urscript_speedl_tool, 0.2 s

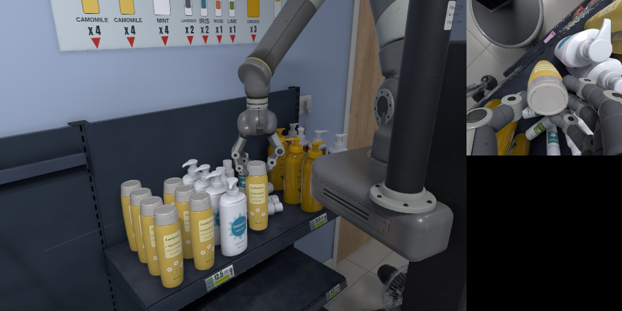R 62 359 919, 0 100 0, -100 0 5, 48, tips 0 -33 175, 30 36 178, 0 39 179, -30 19 174. Base. Camera 601, -1 33 94, 100 3 0

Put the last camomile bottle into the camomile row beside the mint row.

speedl(in_tool([-0.063, 0.062, -0.219, -0.01, 0.01, -0.51]), a=5)
rq_move(198)
set_thumb([0.000, 0.000, 0.000])
set_index([0.000, -0.007, -0.006])
set_middle([0.000, -0.005, -0.003])
set_ring([0.000, 0.000, 0.000])
set_base([0.000, 0.000, 0.00])
